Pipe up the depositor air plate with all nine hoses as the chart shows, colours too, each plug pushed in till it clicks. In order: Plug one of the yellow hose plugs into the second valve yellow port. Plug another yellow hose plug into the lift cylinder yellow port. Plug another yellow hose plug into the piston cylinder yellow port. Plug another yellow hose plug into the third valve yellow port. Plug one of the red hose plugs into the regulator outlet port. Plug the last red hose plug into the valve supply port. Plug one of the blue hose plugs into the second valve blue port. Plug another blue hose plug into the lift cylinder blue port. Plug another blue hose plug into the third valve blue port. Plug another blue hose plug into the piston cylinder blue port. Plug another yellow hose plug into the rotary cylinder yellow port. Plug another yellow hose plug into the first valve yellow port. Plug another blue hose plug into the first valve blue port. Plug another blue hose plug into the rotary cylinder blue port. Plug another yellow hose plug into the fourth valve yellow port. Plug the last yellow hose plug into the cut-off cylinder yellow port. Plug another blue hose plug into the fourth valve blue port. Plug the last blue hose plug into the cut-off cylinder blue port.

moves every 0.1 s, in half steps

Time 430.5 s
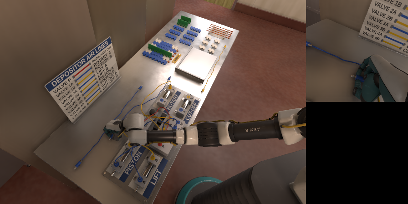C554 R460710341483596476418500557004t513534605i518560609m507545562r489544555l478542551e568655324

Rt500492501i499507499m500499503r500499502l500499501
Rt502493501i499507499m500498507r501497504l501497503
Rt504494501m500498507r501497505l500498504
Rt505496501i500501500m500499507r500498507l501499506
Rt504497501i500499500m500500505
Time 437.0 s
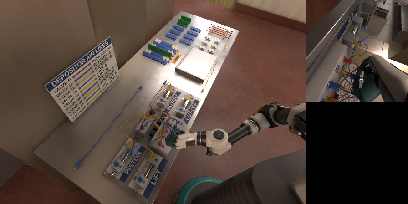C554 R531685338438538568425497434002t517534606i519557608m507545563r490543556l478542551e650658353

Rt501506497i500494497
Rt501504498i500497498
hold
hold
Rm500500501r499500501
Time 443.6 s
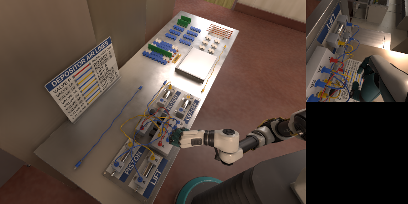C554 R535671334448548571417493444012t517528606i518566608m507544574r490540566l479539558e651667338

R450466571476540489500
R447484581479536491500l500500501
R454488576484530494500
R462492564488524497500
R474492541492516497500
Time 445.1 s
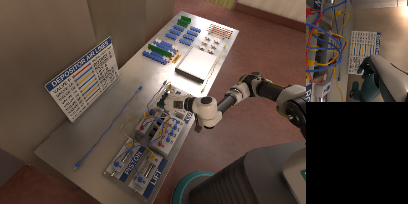C554 R528667377481564574402492482012t517528606i518566608m507544574r490540566l478539560e627643386

B507450453
B507452454
B506456457
B505463464
B504473474
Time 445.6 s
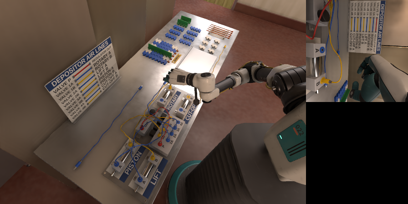C554 R538667414492564576400492496012t517528606i518566608m507544574r490540566l478539560e638644407

B503485485
hold
hold
hold
hold
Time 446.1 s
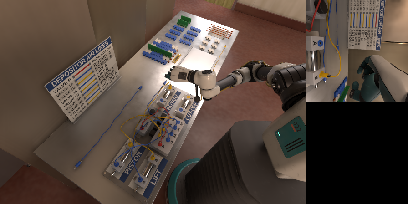C554 R540667416493564577400492498012t517528606i518566608m507544574r490540566l478539560e640645410

hold
hold
hold
hold
hold
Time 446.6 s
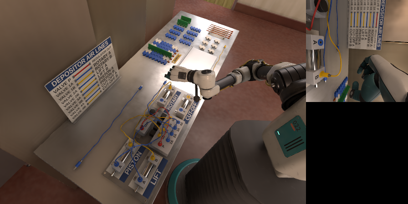C554 R539667417493564576400492498012t517528606i518566608m507544574r490540566l478539560e640644411

R473498524497506500500
R449498555492512499500
R432498588486520498500
R436500600483526498500
R453518605480530498500
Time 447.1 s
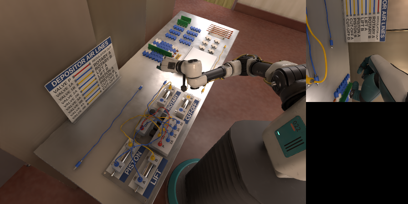C554 R529668434504571571401494512012t517528606i518566608m507544574r490540566l478539560e630640415

R475540595479532499500
R503574556479532499500
R522598516480532500500
R529608485482526499500
R526602482487522500500
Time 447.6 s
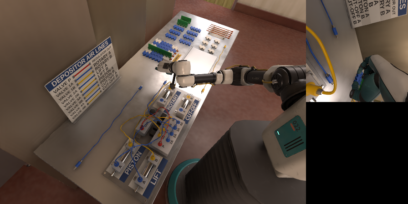C554 R531688442520581554407499536012t517528606i518566608m507544574r490540566l478539560e624652407

R516586488492512499500
R507570492496508501500
R502540496
R500516497500500500500
hold
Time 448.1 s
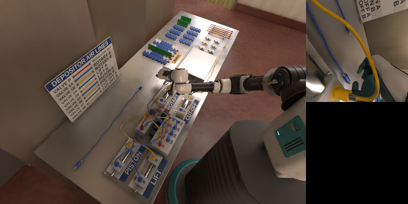C554 R533700441523583551409500541012t517528606i518566608m507544574r490540566l478539560e624660398

R500498497
hold
R502502499498504501500
R502510503492508503500
R505518506489512506500
R506518508489512506500
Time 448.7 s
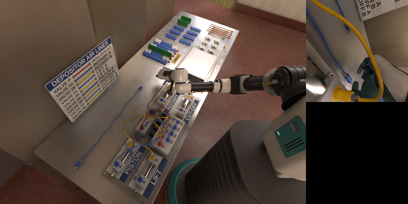C554 R533702441523585547410500544012t517528606i518566608m507544574r490540566l478539560e623660398

R505520504491510505500
R501518502
R499516498
R497512500
R496508498
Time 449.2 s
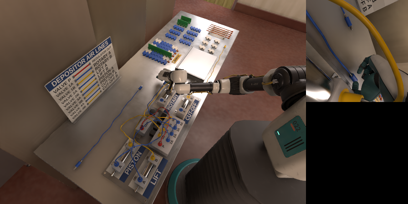C554 R534707442524587542412500548012t517528606i518566608m507544574r490540566l478539560e623661397

R493508501
R490506497
R489502496
R491502492
R494506492
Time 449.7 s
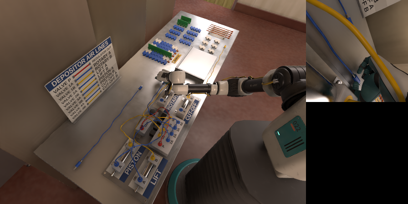C554 R532709442524588542412500548012t517528606i518566608m507544574r490540566l478539560e621662395

R497506492
R499506493t502500500
Rt503500500
hold
Rt504500501
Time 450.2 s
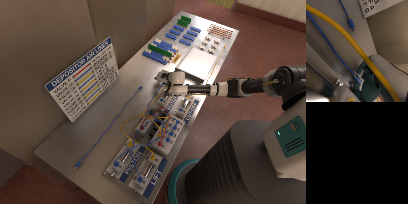C554 R531709441523588542412500548011t515529606i518566607m507544574r490540566l478539560e620663394

Rt503504501i500495501
hold
Rt502504500i500495500
Ri500495500
Rt501502500i501495500
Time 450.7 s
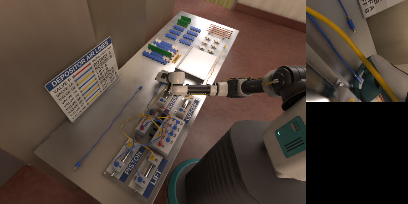C554 R531709441523588542412500548005t517533606i518560608m507544574r490540566l478539560e620663394

Rt501502500i501495500
Rt501500499i500499499r500500499
Rt501504497i500496498m500500498r500500497l500501498
Rt501508495i501493496m500500497l501500497
Rm500500497r500500497l501501497
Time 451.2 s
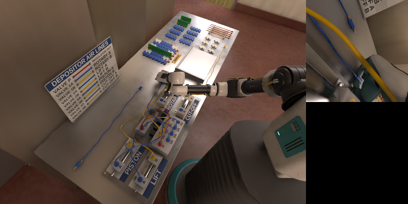C554 R531709441523588542412500548003t517533606i518558607m507544573r490540564l478539558e620663394

R502502499t502508497i502491497m500500497r500500497l501501498
R502494499m500500497r500500497l501500498
R503484498m500500497r500500497l500500498
R502460496499502498500i501492496m500500497r500500497l500500498
R498430497494502495500t500506497i500495497m500500497l500500498
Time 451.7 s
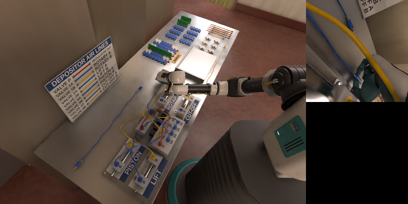C554 R532707441524588542413501548002t518534606i520558608m507544567r490540560l479540554e621662396

R495400496477502487500t500503498i499497498m500500497r500501497l500501498
R494382492462502477500t500504498m500500497l500501498
R493378488448502472500i501495497m500501498
R492382483439500471500t500505497i501494497r500501499l500501499
R493392478435496475500t501506497i502493497
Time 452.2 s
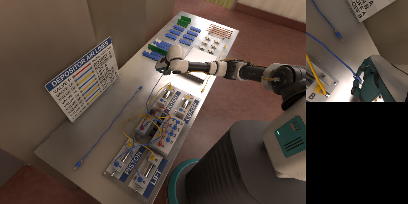C554 R531683438539591514416529545003t517534606i518558608m507545563r490541557l478541551e612644413

R494404469433494479500t501507496i502492496r499502499
R494420457431492486500t501508496
R494434444429490490500i501492495
R493452432428486498500t501509496i501491495
R491470423428486505500m500500499
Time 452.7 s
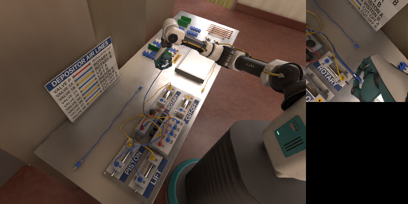C554 R530665426550581469418556514002t518534606i520558608m507545563r490543556l478542551e601631417

R492486418427486514500
R491498413426486519500
R493510409427486527500
R491522408427488534500
R494548418430490540500
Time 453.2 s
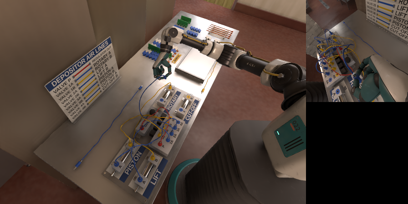C554 R527665405545560434411538474002t518534606i520558608m507545562r490543556l478542551e603631418

R496576432433494544500
R498596458445496540500
R498598478462498532500
R500580490479500519500
R502560493
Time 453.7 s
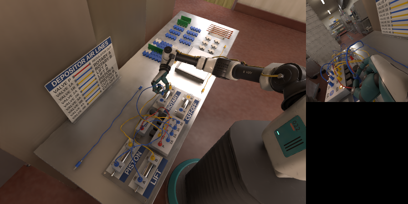C554 R526684395533540415407498463002t518534606i520558608m507545562r490543556l478542551e598644408

R502532496
Rt501507497i500493497
R503498498t501504498i500495498
Rt500504498m500500501
hold
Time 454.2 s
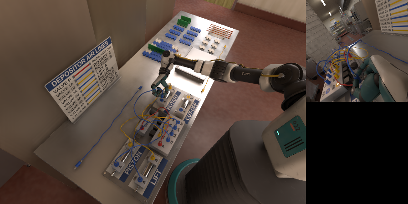C554 R526689395533540415407498463003t518534606i519558608m507545562r490543556l478542551e596646406

R502496499
hold
hold
hold
hold
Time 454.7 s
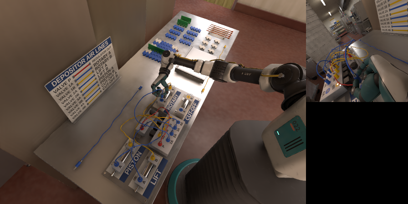C554 R526689395533540415407498463003t517534606i519558608m507545563r490543556l478542551e596646406

hold
hold
hold
R503504498502500503500
R506510498505500504500
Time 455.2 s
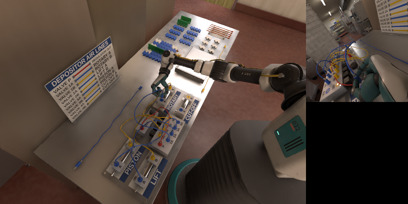C554 R526689395533541415407497463003t517534606i519558608m507545563r490543556l478542551e596646406

R506514498505500504500
R503510498
R502508499
R500506497
hold
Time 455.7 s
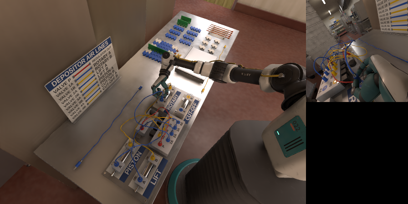C554 R526692395532543416407497463003t518534606i519558608m507545563r490543556l478542551e595646405

Rt500505498r500500501
Rt500506497i501494497
R503500498t500507497i501493497r500501500
Rt500508496i501492496r500500499
R503504498t501514493i502486492m500500501r500499500l501500501
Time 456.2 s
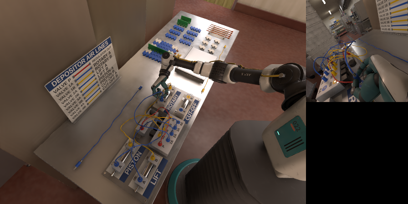C554 R526692395532543416407497463003t518534606i519558608m507545563r490543556l478542551e595647405

R506512498501500502500t502522487i504480486r500499501
R509518498500500503500t502525484i504478483
R514522502499500506500m500500499r500501499
R514522502499500506500t501524484i504477483l500500499
R512522499498500504500
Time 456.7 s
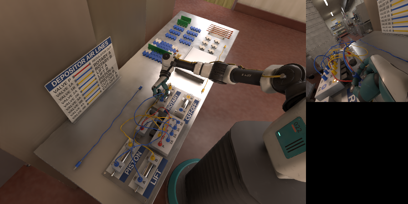C554 R527694395531544416408492462000t521536605i519558608m507545563r490543557l478542552e595647405

R506522498
R500520503499502498500
R499518508
R503516513
R510518513
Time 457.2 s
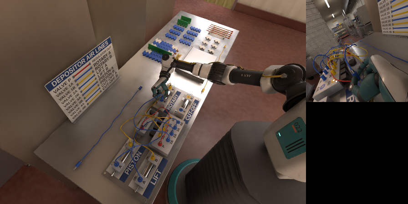C554 R526695395529544415408490463000t525537605i519558608m507545563r490543556l478542551e592647404

R516518508500500497500
R515520503
R509512498t498522485i506474481
R507514499
R507516502
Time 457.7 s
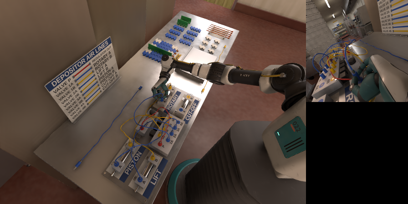C554 R527696395530543415408489462000t524538605i518559609m507545563r490543556l478542551e592647403

R506512505504502495500
R504504502504502489500
R504500502506502488500
hold
R504500502
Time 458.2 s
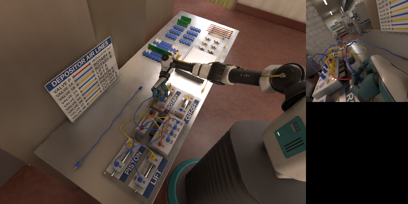C554 R527696395531544416407494463000t523538606i518559609m507545563r490543556l478542551e593647404

hold
hold
hold
hold
hold
R503496500
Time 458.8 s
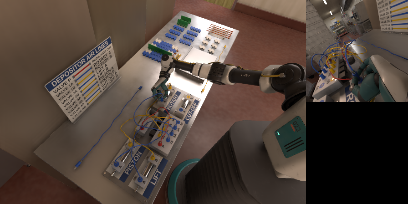C554 R527696395531544416407494463000t523538606i518559609m507545563r490543556l478542551e593647404

R503494498
R503492498
hold
hold
hold
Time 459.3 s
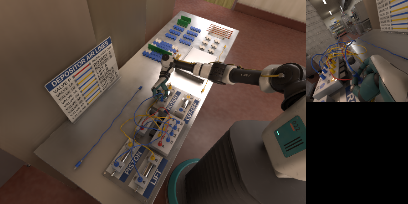C554 R527696395531544416407495463000t522537606i518559609m507545563r490543556l478542551e594647404

R502496499500500500500t500520486i506476483m500500501
R502498499t497510493i503486491m500499505r500498504l501498502
Rt496498500i500500497m500498508r500497508l501497505
Rt496493500i500505498m499500506r500499506l501498508
R502494499503500498500t496493501i499506499m499500506r500500503
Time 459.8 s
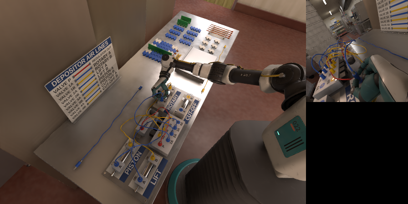C554 R527696395531544416407495463005t518533606i518562607m506544571r490541563l479539558e594647404

R500486497504500495500t497493501i499505500m500499503r500500502l500500503
R500482497502498493500t499498500i499501500m500500502r500500502l500500501
R500482497502498493500i500499500m500500501r500500502
Ri500499500
R500492497
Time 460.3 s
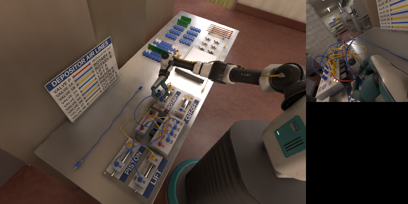C554 R526693395534544417407500462010t517529606i518565608m506543574r490541565l479539559e595647405

hold
hold
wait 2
R505496496
R508496497
hold
